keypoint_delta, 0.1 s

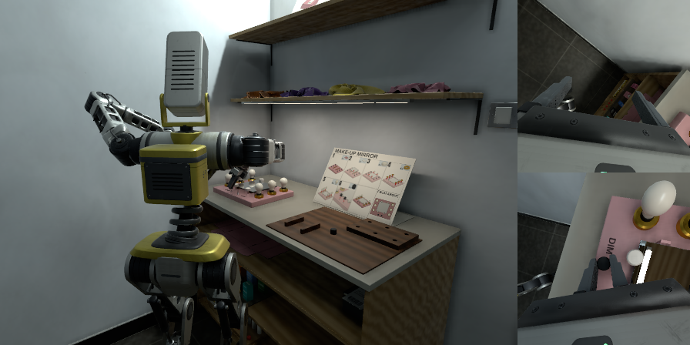R -151 425 1554, -47 85 22, 43 0 90, 22. L -467 325 1377, -30 94 16, 48 0 88, 110. Base. Camera 493, 0 22 97, 100 1 0

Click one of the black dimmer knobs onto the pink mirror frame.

R502505499510499520490499480 B500500500
